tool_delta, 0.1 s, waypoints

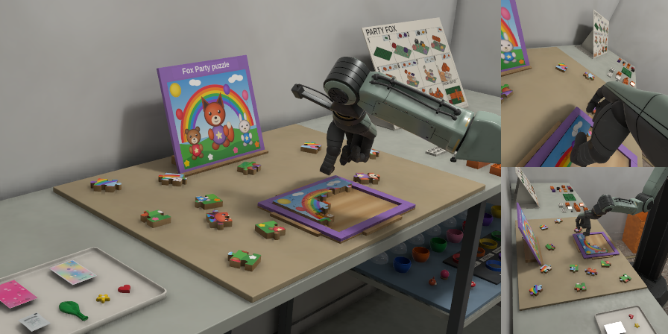R 213 525 1434, -14 99 9, 53 0 85, 30, tips 22 22 129, 22 90 131, 8 52 89, -13 48 78. Base. Camera 585, 2 35 94, 100 -6 0

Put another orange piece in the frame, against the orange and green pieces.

R509611502503493476500t500500501i500500500m500500500r500500501 B499500500
